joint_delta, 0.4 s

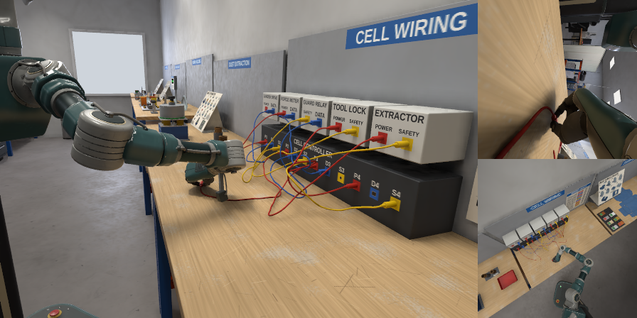R joints 123 118 -133 90 137 -81 -165, 319 -450 11, 73 31 -61, -38 92 1, 0, tips 15 39 122, 16 60 125, 6 44 63, -10 41 57, -22 41 51. Torso joints 614. Base. Camera -466 -968 339, 87 43 -25, 45 -89 1

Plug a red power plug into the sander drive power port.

R488493550528500511554500t503522490i506472487m500501499r499502499l500500500 B500500500
